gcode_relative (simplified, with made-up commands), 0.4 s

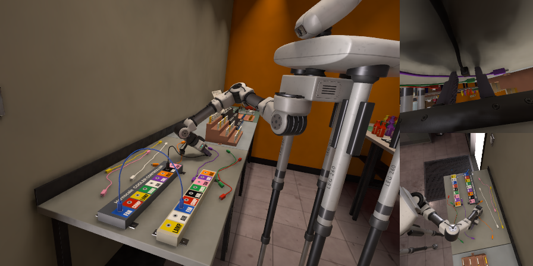R 452 -368 17, -71 -28 -64, 38 -93 -1, 32. Base. Camera 741 717 449, -20 -94 -27, -98 19 8

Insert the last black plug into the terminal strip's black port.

G91 G1 X-0.4 Y-0.2 Z-1.1 A0.0 B0.0 C0.0 S0.0
